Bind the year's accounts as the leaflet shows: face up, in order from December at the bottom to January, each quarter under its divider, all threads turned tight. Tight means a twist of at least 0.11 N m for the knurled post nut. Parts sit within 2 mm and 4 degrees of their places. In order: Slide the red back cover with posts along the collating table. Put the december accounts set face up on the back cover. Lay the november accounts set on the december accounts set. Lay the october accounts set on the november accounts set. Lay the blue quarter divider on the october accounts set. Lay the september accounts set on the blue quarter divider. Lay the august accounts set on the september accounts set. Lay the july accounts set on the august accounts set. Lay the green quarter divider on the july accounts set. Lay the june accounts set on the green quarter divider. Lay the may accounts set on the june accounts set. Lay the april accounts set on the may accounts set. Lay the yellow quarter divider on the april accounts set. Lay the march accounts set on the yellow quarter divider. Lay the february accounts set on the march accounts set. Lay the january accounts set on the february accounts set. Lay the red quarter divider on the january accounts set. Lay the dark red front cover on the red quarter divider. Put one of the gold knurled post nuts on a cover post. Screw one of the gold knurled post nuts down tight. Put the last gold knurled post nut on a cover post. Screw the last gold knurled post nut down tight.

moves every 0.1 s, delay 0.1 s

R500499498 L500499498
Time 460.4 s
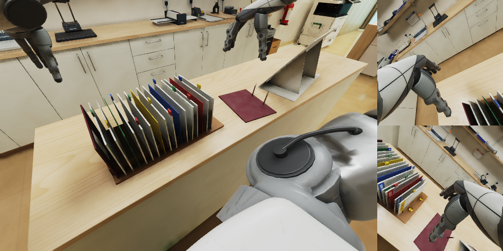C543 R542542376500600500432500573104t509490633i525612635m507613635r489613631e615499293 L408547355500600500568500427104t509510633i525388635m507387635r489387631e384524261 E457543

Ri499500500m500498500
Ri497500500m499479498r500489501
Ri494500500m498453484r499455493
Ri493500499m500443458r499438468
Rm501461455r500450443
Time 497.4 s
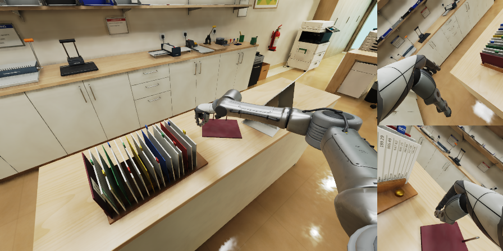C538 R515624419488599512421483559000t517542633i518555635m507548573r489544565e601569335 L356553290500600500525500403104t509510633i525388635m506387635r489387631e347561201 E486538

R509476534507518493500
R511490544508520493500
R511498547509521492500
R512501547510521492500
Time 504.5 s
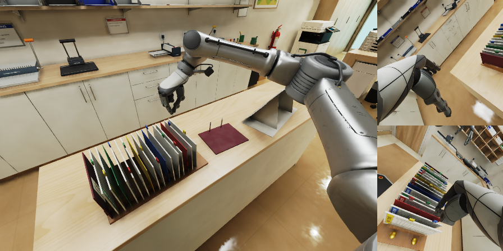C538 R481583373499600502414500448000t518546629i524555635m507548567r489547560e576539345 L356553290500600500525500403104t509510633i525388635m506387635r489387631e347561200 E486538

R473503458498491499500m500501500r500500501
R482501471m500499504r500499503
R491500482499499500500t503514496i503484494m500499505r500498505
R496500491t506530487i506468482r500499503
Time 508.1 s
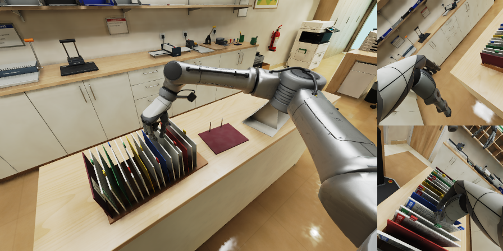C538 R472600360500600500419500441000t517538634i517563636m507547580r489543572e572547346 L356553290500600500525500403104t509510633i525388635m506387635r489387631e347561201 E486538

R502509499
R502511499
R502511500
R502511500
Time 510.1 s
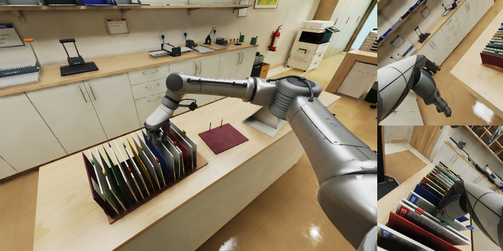C538 R473609361500600500419500441000t517542634i518558635m507547580r489543571e572553346 L356553290500600500525500403104t509510633i525388635m506387635r489387631e347561201 E486538

Rt505540477i508462475m500500496r500500497
R501498499t505540477m500500497r500500497
R502493499t505539477m500500497r500500497e498494500
R502485499t505539477i508462475m500500497r500500497
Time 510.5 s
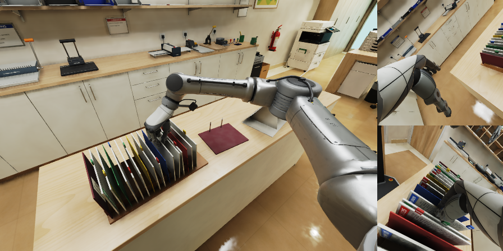C538 R473608361500600500419500441000t518544633i518557635m507547575r489543566e572552346 L356553290500600500525500403104t509510633i525388635m506387635r489387631e347561200 E486538

R501471499t505539477m500500497r500501497
R501459499t505539478m500500497r500501497
R501445499t505539478m500500497r500501497e495470499
R502437499t505539477m500500497r500501498
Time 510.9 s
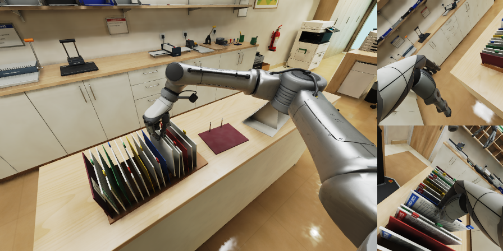C538 R473592361500600500419500442000t518544633i518557635m507547571r489544562e572543346 L356553290500600500525500403104t509510633i525388635m506387635r489387631e347561200 E486538

R501431499t505539478m500501497
R502430499501499499500t505538478r500502499e490466496
R507432501504497498500t505538478m500501499e491463494
R515439504509494498500t505539478e497466492
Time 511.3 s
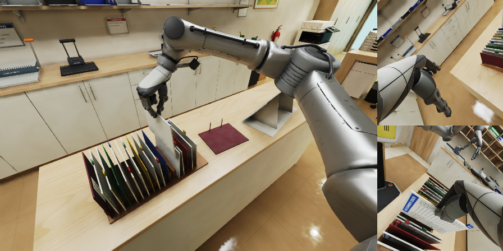C538 R473568361500600502419501441000t518544633i518557635m507548568r489546561e570529344 L356553290500600500525500403104t509510633i525388635m506387635r489387631e347561200 E486538

R532461509514489497500t505539478e509477492
R547485515519485495500t505538478e524488491
R554507518522484494500t505538478e534499491
R554518518524483494500t505538478e538505490
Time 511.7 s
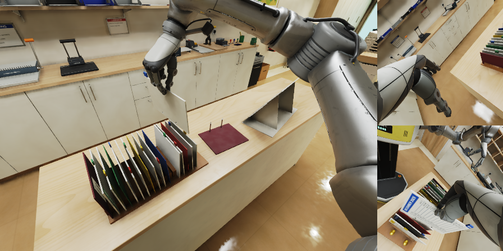C538 R490556368503596528433523430000t518544633i518557635m507549568r489547560e580522340 L357553290500600500525500403104t509510633i525388635m506387635r489387631e347561201 E486538

R553523517524482494500t505538478e540509489
R551522516524482494500t505538478e542510486
R551523515524483494500t505538478
R552524516525483494500t505538478
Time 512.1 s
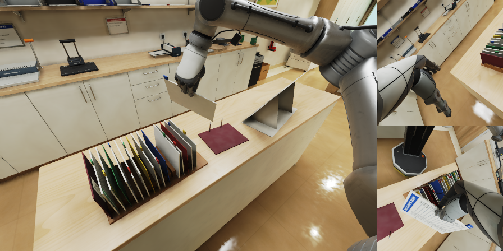C538 R511565377499580560454553428000t518544633i518557635m507549568r489547560e598526334 L356553290500600500525500403104t509510633i525388635m506387635r489387631e347561200 E486538

R553525517525483494500t505538478
R553526517524483494500t505538478
R552529516524483494500t505538478
R550532515524483494500t505538478e545516462
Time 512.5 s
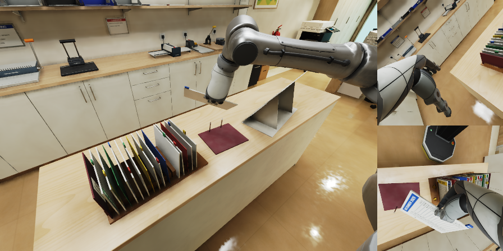C538 R531575385487556582476578443000t518544633i518557635m507549568r489547560e618534322 L356553290500600500525500403104t509510633i525388635m506387635r489387631e347561201 E486538

R548536514525482494500t505538478e542516459
R545540512525482494500t505538478e537516459
R542546510525483495500t505538478
R538551508524483495500t505538478
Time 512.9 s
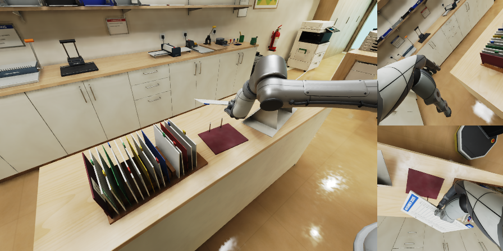C538 R547588391471531591493594466000t518544633i518557635m507549568r489547560e634540305 L356553290500600500525500403104t509510633i525388635m506387635r489387631e347561201 E486538

R533556505520485496500t505538478
R527560501516488497500t505538478
R519557497511492498500t505538478
R512549495t505538478
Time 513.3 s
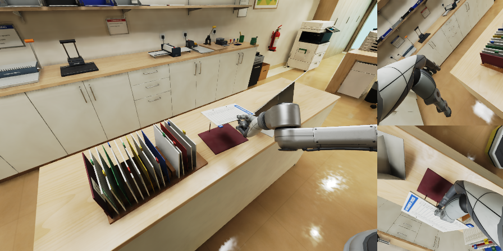C538 R559612393454509588503600492000t518544633i518557635m507549568r489547560e640552297 L356553290500600500525500403104t509510633i525388635m506387635r489387631e346561201 E486538

R507534496502499500500t505538478
R504521497t505538478
R501509498t505538478
R500503499t505538478
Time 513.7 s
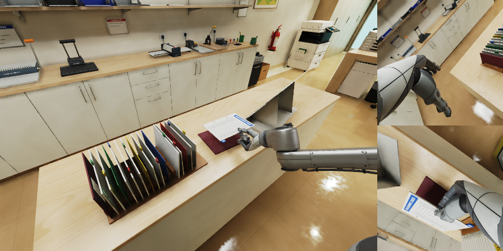C538 R561623392453507588504600494000t518544633i518557635m507549568r489547560e640560296 L356553290500600500525500403104t509510633i525388635m506387635r489387631e347561201 E486538

R500500500t505538478
Rt505538478
Rt505538478
Rt505538478
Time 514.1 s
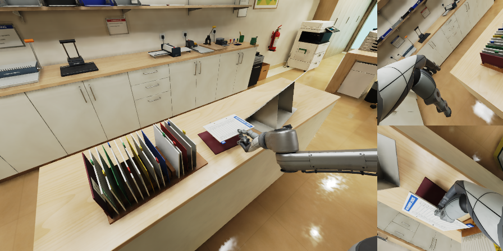C538 R561623393453507588503600493000t518544633i518557635m507549568r489547560e640560296 L356553290500600500525500403104t509510633i525388635m506387635r489387631e347561201 E486538

Rt505538478
Rt505538478
Rt505538478
R499499499t505538478
Rt505538478
Rt505538478
Rt505538478
Rt505538478
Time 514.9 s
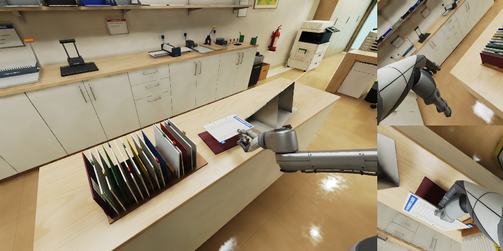C538 R560623393453507588504600493000t518544633i518557635m507549568r489547560e640560296 L356553290500600500525500403104t509510633i525388635m506387635r489387631e347561201 E486538

R499499503500500501500t505538478
R495501509500500502500t505538478
R491503513500500503500t505538478
R491504514500500504500t505538478
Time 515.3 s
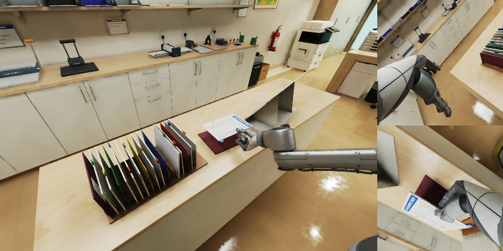C538 R558624396453507588501600493000t518544633i518557635m507549568r489547560e639563299 L356553290500600500525500403104t509510633i525388635m506387635r489387631e347561201 E486538

R493503510t505538478
R497502504500500502500t505538478
R499503500t505538478
R500506499499500500500t505538478
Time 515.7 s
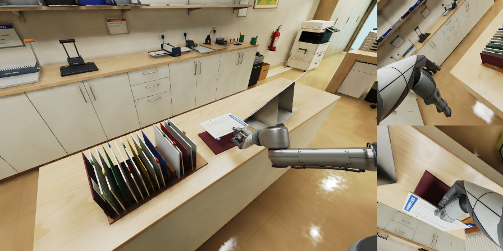C538 R556626399452506588498600493000t518544633i518557635m507549568r489547560e637565301 L356553290500600500525500403104t509510633i525388635m506387635r489387631e347561201 E486538

R501507499499500499500t505538478
R501506499498500499500t505538478
R501505499t505538478
R500503499t505538478
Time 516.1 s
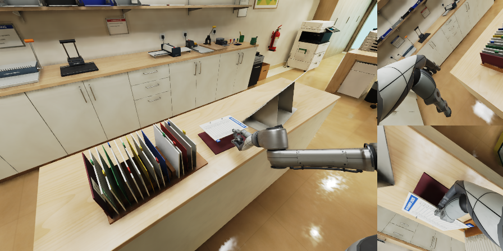C538 R556629399452508588499600490000t518544633i518557635m507549568r489547560e636566302 L356553290500600500525500403104t509510633i525388635m506387635r489387631e347561201 E486538

R499502499t505538478
R500502500t505538478
Rt505538478
R500500500499500499500t505538478
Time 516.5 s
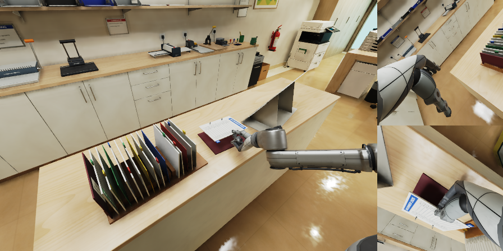C538 R556630399452508588499600490000t518544633i518557635m507549568r489547560e636567302 L356553290500600500525500403104t509510633i525388635m506387635r489387631e347561201 E486538

R500499499t505538478
Rt504538478
Rt505538478
Rt504538478
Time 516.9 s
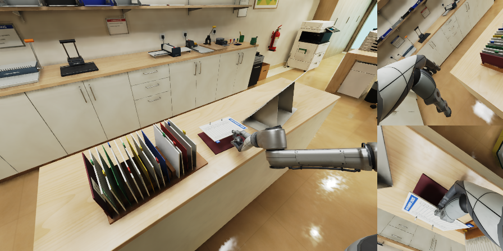C538 R556630399453510587500599489000t518544633i518557635m507549568r489547560e636566302 L356553290500600500525500403104t509510633i525388635m506387635r489387631e347561201 E486538

Rt504538478
R501501499499500499500t502521491i504479490
R500505500497500497500t500501500i500499500
R500508500495500495500t500499500i500501500
R500510500494500494500
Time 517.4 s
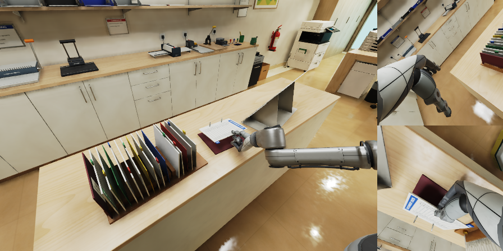C538 R556632399453515587504599485000t517542634i518559635m507549568r489547560e635564305 L356553290500600500525500403104t509510633i525388635m506387635r489387631e347561201 E486538

R500510499494500494500t500500499i500500499
R500510499494500494500i500500499
R501509498492499494500t500497500i500502500
R502507496489500493500i500502500
